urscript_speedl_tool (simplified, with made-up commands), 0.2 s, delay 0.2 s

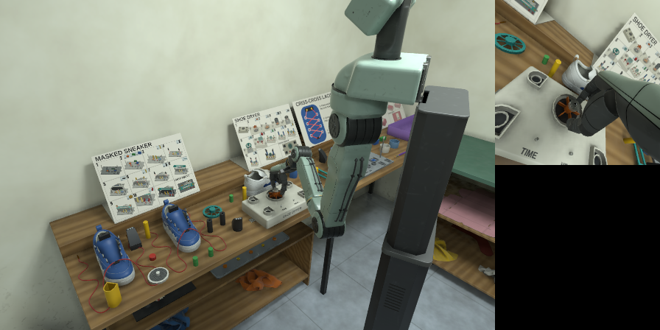R 139 851 1347, 2 100 1, -55 0 83, 24, tips 20 28 149, 19 91 151, 8 53 89, -13 48 79. Base. Camera 952, -1 47 88, 100 1 0

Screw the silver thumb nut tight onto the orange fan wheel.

speedl(in_tool([0.011, 0.010, 0.001, 0.00, 0.00, 0.00]), a=5)
rq_move(209)
set_thumb([0.000, 0.000, 0.000])
set_index([0.000, 0.006, -0.003])
set_middle([0.000, 0.000, 0.000])
set_ring([0.000, 0.000, 0.000])
set_base([0.000, 0.000, 0.00])
